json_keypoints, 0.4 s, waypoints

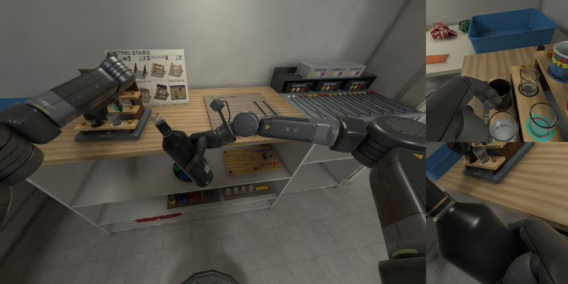R 451 27 76, -51 68 -53, 86 44 -27, 58, tips 12 12 124, 20 84 125, 4 85 126, -13 89 122, -28 99 105. L 715 318 125, 49 11 -86, 19 -98 -1, 60, tips 15 -9 124, 23 -84 126, 6 -84 125, -10 -40 66, -22 -39 60. Base. Head -9 34. Camera 148 -13 420, 73 -12 -67, -15 -99 2
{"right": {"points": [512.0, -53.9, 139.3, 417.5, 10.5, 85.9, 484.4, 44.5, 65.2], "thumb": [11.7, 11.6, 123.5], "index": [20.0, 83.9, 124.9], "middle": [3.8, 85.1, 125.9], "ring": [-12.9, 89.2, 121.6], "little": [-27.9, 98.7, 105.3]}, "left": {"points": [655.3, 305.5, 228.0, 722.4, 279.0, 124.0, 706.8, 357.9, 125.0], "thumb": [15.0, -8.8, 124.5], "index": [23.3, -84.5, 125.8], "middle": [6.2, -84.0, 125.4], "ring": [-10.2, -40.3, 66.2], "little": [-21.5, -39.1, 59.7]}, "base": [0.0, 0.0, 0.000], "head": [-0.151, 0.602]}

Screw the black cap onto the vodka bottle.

{"right": {"points": [511.9, -54.0, 142.0, 423.9, 13.1, 85.9, 478.2, 40.6, 69.1], "thumb": [17.5, 48.3, 115.0], "index": [20.1, 60.8, 122.1], "middle": [4.6, 71.0, 123.8], "ring": [-12.1, 84.7, 120.8], "little": [-27.9, 99.3, 105.2]}, "left": {"points": [654.8, 305.4, 241.7, 721.7, 278.9, 137.6, 706.0, 357.9, 138.6], "thumb": [15.4, -8.9, 124.5], "index": [23.3, -84.7, 125.8], "middle": [6.1, -84.2, 125.4], "ring": [-10.2, -40.1, 65.9], "little": [-21.4, -38.7, 59.8]}, "base": [0.0, 0.1, 0.000], "head": [-0.152, 0.600]}
